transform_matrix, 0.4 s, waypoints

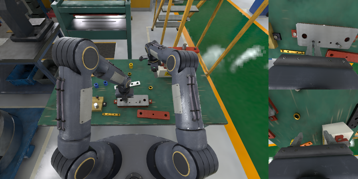R 636 -167 119, -2 -26 -97, 100 -8 0, 76. L 421 60 66, 0 0 -100, 1 -100 0, 6. Base. Head 0 56. Camera 44 0 764, 56 0 -83, 0 -100 0
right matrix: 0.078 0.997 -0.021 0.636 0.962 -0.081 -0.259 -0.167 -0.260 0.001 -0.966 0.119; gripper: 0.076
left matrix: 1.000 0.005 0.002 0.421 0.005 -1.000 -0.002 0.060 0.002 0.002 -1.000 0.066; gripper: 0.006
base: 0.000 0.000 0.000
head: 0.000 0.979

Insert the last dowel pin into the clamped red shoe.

right matrix: 0.078 0.997 -0.021 0.636 0.962 -0.081 -0.260 -0.167 -0.261 0.000 -0.965 0.118
left matrix: 1.000 0.007 0.015 0.420 0.007 -1.000 0.004 0.060 0.015 -0.004 -1.000 0.047; gripper: 0.000
